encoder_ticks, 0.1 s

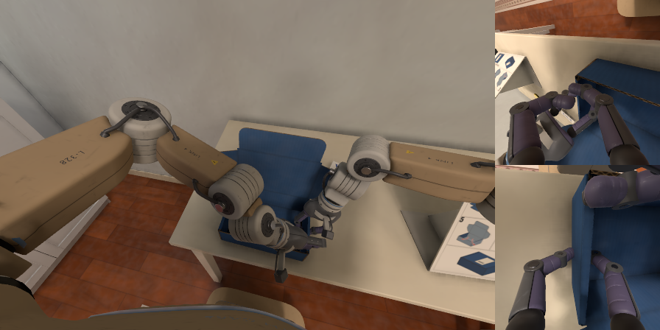R joints 82 16 -100 86 -70 2 71, 376 -103 814, -13 18 -97, 4 98 18, 2, tips 0 -11 142, 0 8 145. L joints 84 1 -109 111 -40 -35 96, 310 -94 870, 22 -58 -79, 3 81 -58, 0, tips 0 -6 142, 0 -11 108. Torso joints 503. Base. Camera 119 18 1372, 65 15 -75, 22 -98 0
2981,2226,912,3025,1257,2069,2861,2,0,-11,142,0,8,145,3007,2062,809,3313,1597,1645,3140,0,0,-6,142,0,-11,108,503,0,0,2048

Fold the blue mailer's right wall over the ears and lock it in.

2982,2226,913,3025,1256,2070,2860,0,0,12,129,0,-29,119,2997,2059,800,3299,1602,1648,3128,10,0,16,152,0,-11,108,503,0,0,2048
